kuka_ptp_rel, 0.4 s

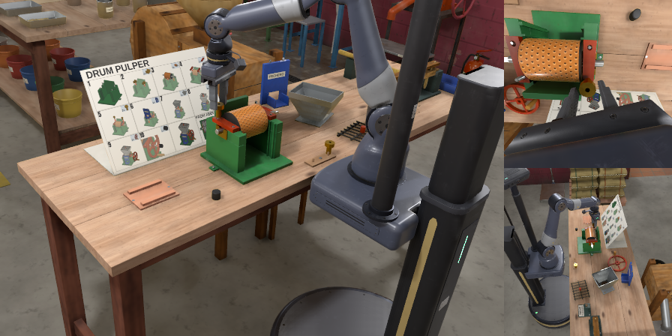R joints -33 31 78 0 71 -165, 453 257 191, 0 -1 -100, -32 95 -1, 39. Torso joints 531. Base. Camera -574 1117 775, 61 -60 -51, -68 -74 6

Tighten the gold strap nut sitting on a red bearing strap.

PTP_REL {A1 0.10, A2 -0.07, A3 -0.03, A4 -0.02, A5 0.17, A6 -0.37}
GRIP(0.2)
